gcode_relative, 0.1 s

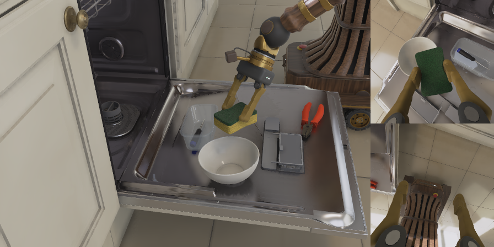R 430 10 327, 0 0 -100, 0 -100 0, 100. L 408 644 137, 37 44 -82, 72 -69 -4, 50. Camera 337 1472 687, 20 -79 -58, -98 -20 -5

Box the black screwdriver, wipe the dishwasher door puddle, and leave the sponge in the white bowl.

T2 G91 G1 X0.4 Y18.6 Z-6.6 A-0.1 B-0.1 C0.5 S49.3
